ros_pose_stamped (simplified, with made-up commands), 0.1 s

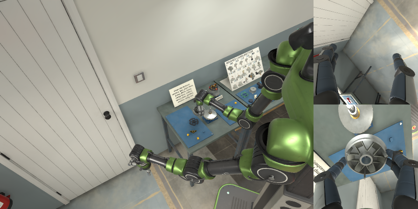R 519 -427 987, 1 0 -100, -54 84 0, 87, tips 0 -52 146, 12 52 147, -12 52 146. L 727 220 1018, 48 0 -88, -88 0 -48, 126, tips 0 75 145, 12 -74 147, -12 -74 147. Base. Camera 211 614 2184, 40 -58 -71, -89 -43 -15
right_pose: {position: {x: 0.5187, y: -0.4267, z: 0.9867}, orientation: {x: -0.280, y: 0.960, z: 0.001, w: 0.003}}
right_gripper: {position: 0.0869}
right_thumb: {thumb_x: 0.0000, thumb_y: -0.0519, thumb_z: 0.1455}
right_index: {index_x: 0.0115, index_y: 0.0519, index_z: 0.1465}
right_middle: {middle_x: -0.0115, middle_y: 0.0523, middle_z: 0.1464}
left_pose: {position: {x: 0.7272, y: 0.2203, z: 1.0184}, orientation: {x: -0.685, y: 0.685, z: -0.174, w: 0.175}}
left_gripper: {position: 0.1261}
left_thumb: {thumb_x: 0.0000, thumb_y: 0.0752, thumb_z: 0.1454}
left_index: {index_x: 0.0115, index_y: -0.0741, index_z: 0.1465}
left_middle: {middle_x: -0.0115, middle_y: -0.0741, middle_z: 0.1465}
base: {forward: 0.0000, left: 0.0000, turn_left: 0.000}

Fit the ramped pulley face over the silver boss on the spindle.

right_pose: {position: {x: 0.4975, y: -0.4482, z: 1.0025}, orientation: {x: -0.280, y: 0.960, z: 0.000, w: 0.001}}
right_gripper: {position: 0.0720}
right_thumb: {thumb_x: 0.0000, thumb_y: -0.0372, thumb_z: 0.1456}
right_index: {index_x: 0.0115, index_y: 0.0401, index_z: 0.1466}
right_middle: {middle_x: -0.0115, middle_y: 0.0395, middle_z: 0.1465}
left_pose: {position: {x: 0.7270, y: 0.2203, z: 1.0183}, orientation: {x: -0.685, y: 0.685, z: -0.174, w: 0.175}}
